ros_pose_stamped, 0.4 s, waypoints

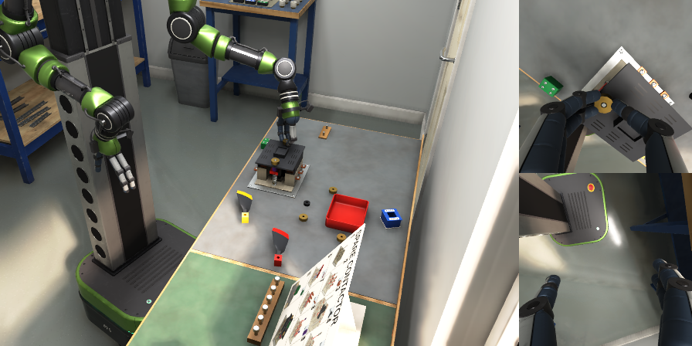R 176 -201 889, 4 -1 -100, 100 -5 4, 126, tips 0 -75 146, 12 74 147, -12 74 147. L 433 318 860, -6 3 -100, 82 -57 -7, 15, tips 0 16 144, 12 -15 145, -12 -16 146. Base. Camera 1186 -874 1732, -48 66 -58, 80 60 2
right_pose: {position: {x: 0.1755, y: -0.2011, z: 0.8885}, orientation: {x: 0.725, y: 0.688, z: 0.010, w: 0.020}}
right_gripper: {position: 0.1261}
right_thumb: {thumb_x: 0.0000, thumb_y: -0.0749, thumb_z: 0.1456}
right_index: {index_x: 0.0115, index_y: 0.0737, index_z: 0.1467}
right_middle: {middle_x: -0.0115, middle_y: 0.0737, middle_z: 0.1467}
left_pose: {position: {x: 0.4330, y: 0.3180, z: 0.8600}, orientation: {x: -0.885, y: -0.464, z: 0.018, w: 0.028}}
left_gripper: {position: 0.0146}
left_thumb: {thumb_x: 0.0000, thumb_y: 0.0161, thumb_z: 0.1441}
left_index: {index_x: 0.0115, index_y: -0.0151, index_z: 0.1455}
left_middle: {middle_x: -0.0115, middle_y: -0.0162, middle_z: 0.1458}
base: {forward: 0.0000, left: 0.0000, turn_left: 0.000}

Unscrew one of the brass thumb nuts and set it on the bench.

right_pose: {position: {x: 0.1754, y: -0.2009, z: 0.8886}, orientation: {x: 0.725, y: 0.688, z: 0.011, w: 0.020}}
right_index: {index_x: 0.0115, index_y: 0.0736, index_z: 0.1468}
right_middle: {middle_x: -0.0115, middle_y: 0.0736, middle_z: 0.1468}
left_pose: {position: {x: 0.4330, y: 0.3188, z: 0.8611}, orientation: {x: -0.695, y: -0.718, z: 0.019, w: 0.017}}
left_gripper: {position: 0.0006}
left_thumb: {thumb_x: 0.0000, thumb_y: 0.0121, thumb_z: 0.1426}
left_index: {index_x: 0.0115, index_y: -0.0126, index_z: 0.1445}
left_middle: {middle_x: -0.0115, middle_y: -0.0132, middle_z: 0.1448}
